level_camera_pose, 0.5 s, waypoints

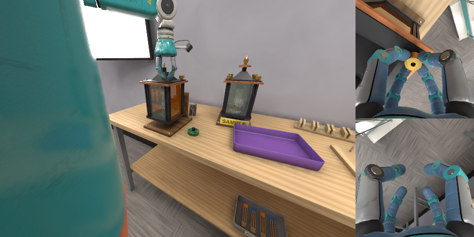R 344 -21 -261, 1 100 -1, 73 -1 -69, 41, tips 0 -27 123, 27 0 123, 0 27 123, -27 0 123. L -46 44 514, -2 100 0, 74 1 -68, 18, tips 0 15 121, 18 0 122, 0 -16 123, -13 0 122. Base. Head 57 24. Camera 1073, 0 41 91, 100 0 0
R586495185501600499573499431041t500500500i500500500m500500500r500500500 L488511379498600500574501432018t500500500i500500500m500500500r500500500 B500500500 E500500

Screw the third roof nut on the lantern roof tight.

L489511379499600500473500404003t500480488i469500480m500535474r531500477
